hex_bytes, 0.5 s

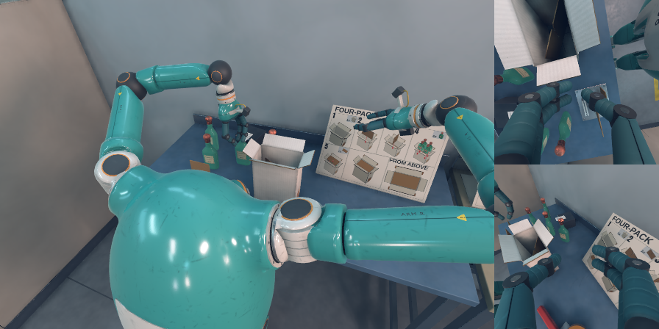R 341 422 674, -46 53 71, 84 0 54, 46, tips 0 -32 145, 12 31 146, -12 31 146. L -62 505 737, 14 99 -8, -63 3 -77, 13, tips 0 15 145, 12 -14 147, -12 -15 147. Base. Camera 1624, -4 64 76, 100 5 0

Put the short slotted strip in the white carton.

800800800800800800A1E8008008008008008008008008002DAA958897FD81258DE5D800800800800800800800800800800800800
